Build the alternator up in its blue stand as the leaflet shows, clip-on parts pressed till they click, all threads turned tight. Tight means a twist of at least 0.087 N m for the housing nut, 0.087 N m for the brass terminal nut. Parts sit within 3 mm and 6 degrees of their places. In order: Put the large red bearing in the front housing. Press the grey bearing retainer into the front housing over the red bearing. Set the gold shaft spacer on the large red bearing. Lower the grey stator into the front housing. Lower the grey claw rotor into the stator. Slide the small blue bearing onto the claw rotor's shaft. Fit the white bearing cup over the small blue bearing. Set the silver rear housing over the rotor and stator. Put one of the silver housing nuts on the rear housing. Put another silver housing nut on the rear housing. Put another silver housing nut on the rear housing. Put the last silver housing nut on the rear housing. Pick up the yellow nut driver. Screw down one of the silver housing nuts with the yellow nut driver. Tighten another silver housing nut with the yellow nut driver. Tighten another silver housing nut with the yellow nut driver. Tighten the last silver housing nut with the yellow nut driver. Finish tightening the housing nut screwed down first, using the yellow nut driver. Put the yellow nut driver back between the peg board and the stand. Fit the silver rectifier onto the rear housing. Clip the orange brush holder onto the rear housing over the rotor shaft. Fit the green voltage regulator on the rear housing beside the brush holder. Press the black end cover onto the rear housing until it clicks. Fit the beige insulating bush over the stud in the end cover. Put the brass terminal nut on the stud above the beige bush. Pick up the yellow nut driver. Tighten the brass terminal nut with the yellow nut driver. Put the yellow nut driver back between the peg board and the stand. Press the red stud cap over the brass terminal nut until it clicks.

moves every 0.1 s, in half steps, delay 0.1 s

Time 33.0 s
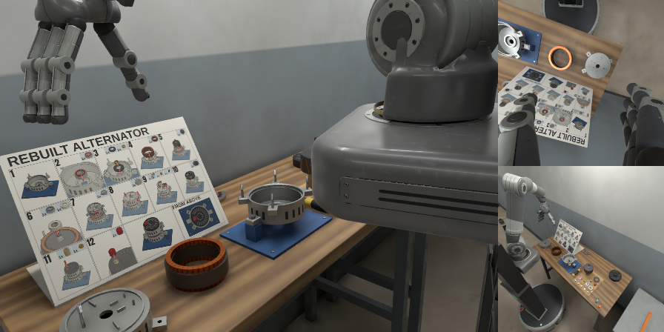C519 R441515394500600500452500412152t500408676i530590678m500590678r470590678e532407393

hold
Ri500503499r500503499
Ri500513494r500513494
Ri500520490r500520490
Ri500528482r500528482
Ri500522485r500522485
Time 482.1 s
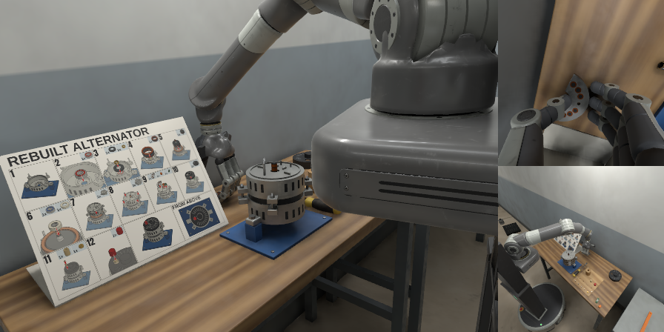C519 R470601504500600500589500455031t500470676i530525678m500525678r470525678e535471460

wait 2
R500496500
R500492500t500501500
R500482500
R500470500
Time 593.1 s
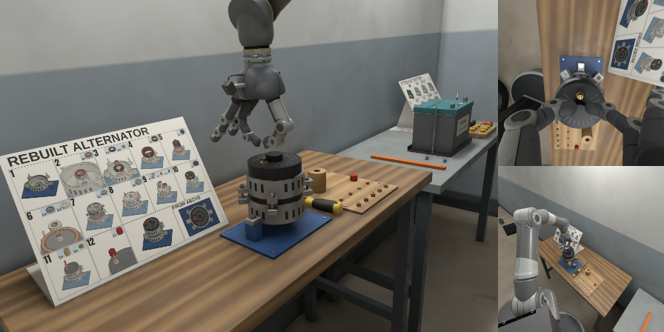C519 R504553449500600500427499569012t500481658i530620661m500517661r470624658e583430423

Ri500503497
Ri500505496
hold
Rt500492508i500505496m500509507
Rt500470520i500503497m500531518
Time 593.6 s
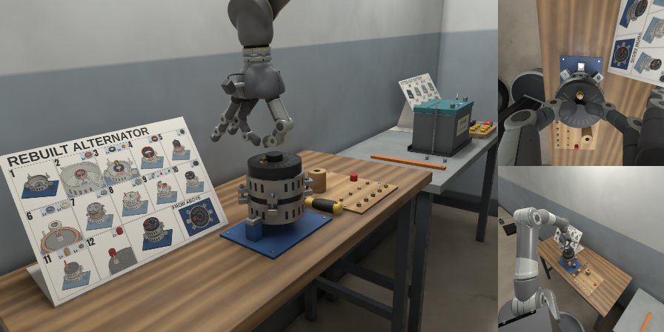C519 R504552449500600500427500569012t500481658i530622660m500517661r470624657e583430423

Rt500445521m500551519
Rt500438511m500558510
Rt500453501
Rm500527497
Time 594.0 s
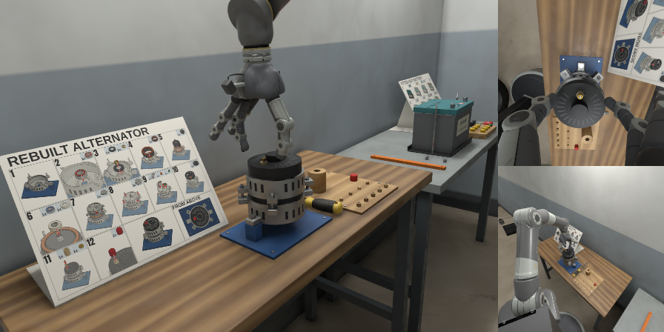C519 R504553449500600500427500569104t500436681i530624657m500564681r470624657e583430423

Rt500487496
hold
Rt500500499m500496500
R500496500t500510499m500488500
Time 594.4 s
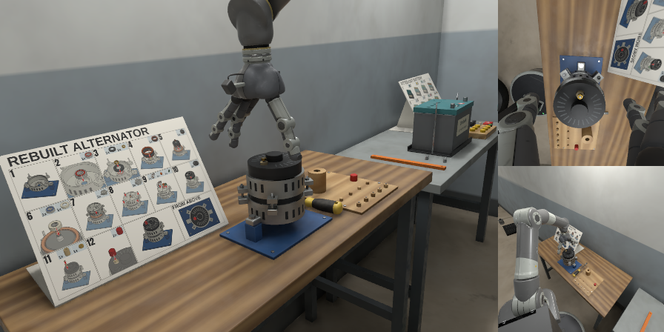C519 R504553449500600500427500569152t500410677i530625657m500591678r470624657e583430423

R500488500
R500474500t500510499m500490499
R500462500t500508499m500490499
R500448500t500507500m500489500
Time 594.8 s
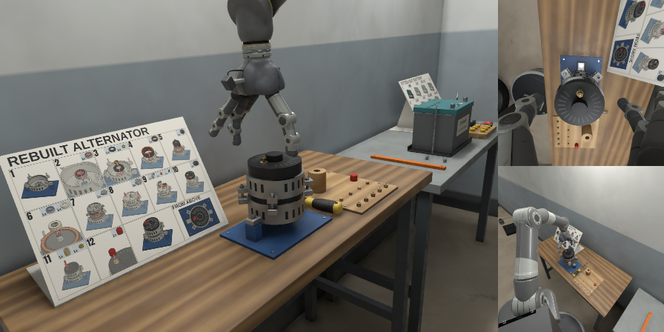C519 R504550449500600500427500569135t500420676i530625657m500578678r470624657e584429423

R500434500t500506500m500488500
R500428500t500507500m500488500
R503426501500502500500t500507500m500488500
R510432505498508501500t500508500m500488500
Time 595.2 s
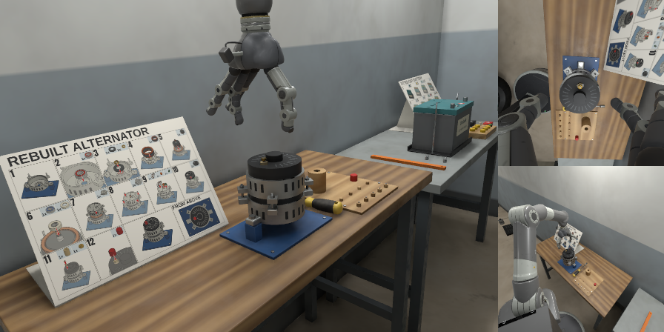C519 R504536449499600500427499569113t500427676i530625657m500564678r470624657e590424422

R518438511497518503500t500508500m500488500
R536450520495534510500t500509500m500488500
R552460529494548515500t500509500m500488500
R567468537495562518500t500509500m500488500
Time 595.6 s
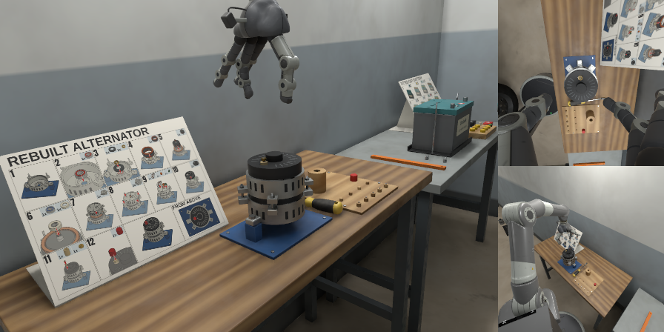C519 R508522451495600499439498579090t500436676i530625657m500550678r470624657e599417423

R575476543497572522500t500510500m500488500
R574482539499568521500t500510500m500488500
R568484535502564518500t500509500m500495500
R559488531505558515500t500511500m500495500
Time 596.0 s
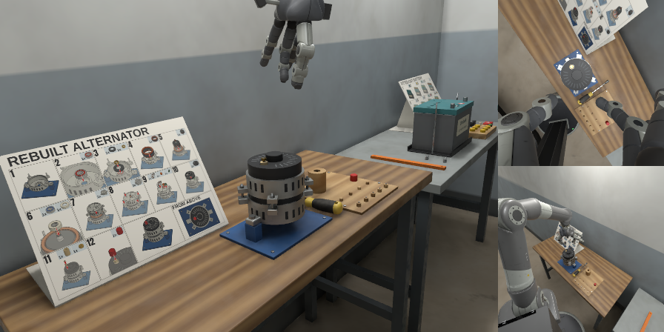C519 R523516460478598502486495599066t500446676i530625657m500536678r470624657e620406424

R549490526506548513500t500512500m500497500
R543490524508542512500t500512500
R542490524508542510500t500513499
R541496522508542510500t500507498i500498502m500489497r500499501
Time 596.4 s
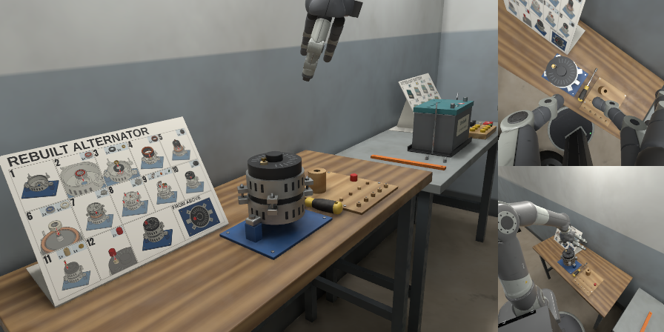C519 R535514467470594516527492596049t500458676i530625657m500531678r470624657e637401427

R540504521509540510500t500503500i500500501m500499500r500500499
R536516520509536508500t500505499i500499501m500493498r500499500
R526534517508530504500t500502500i500500499m500505501r500501499
R516552512507520502500t500502500m500504501
